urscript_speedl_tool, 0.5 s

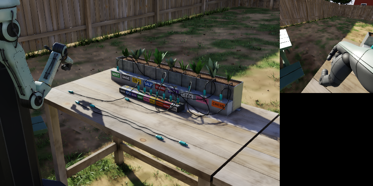R -547 636 1955, -45 86 24, 46 0 89, 22, tips 22 27 129, 22 85 130, 7 52 90, -13 48 80. Base. Camera 760, -1 38 92, 100 3 0

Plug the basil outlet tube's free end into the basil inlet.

speedl(in_tool([0.000, 0.000, 0.000, 0.00, 0.00, 0.00]), a=5)
rq_move(205)
set_thumb([0.000, 0.000, 0.000])
set_index([0.000, 0.000, 0.000])
set_middle([0.000, 0.000, 0.000])
set_ring([0.000, 0.000, 0.000])
set_base([0.101, 0.000, -0.001])
